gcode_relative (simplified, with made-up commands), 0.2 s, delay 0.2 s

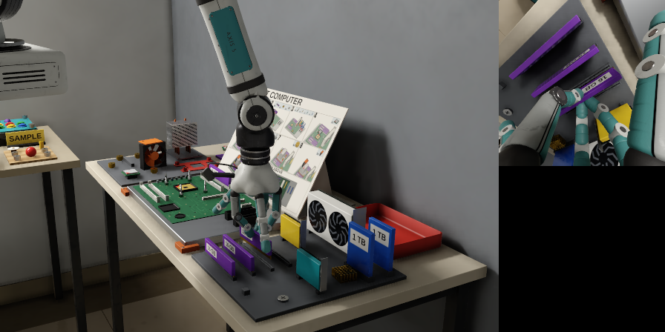R 473 -272 69, 0 0 -100, 99 -16 0, 6, tips 0 -10 147, 111 -36 131, 7 10 147, -7 10 147, -111 -36 131. Base. Camera -219 -1173 555, 58 76 -29, 80 -60 0

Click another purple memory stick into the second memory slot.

G91 G1 X20.2 Y49.1 Z11.5 A-0.1 B-0.3 C0.0 S33.8
M100 (thumb) 0.0 1.2 -2.4
M100 (index) -3.6 1.4 2.7
M100 (middle) -0.8 -1.2 -2.0
M100 (ring) 0.8 -1.3 -2.3
M100 (little) 3.8 1.1 3.0
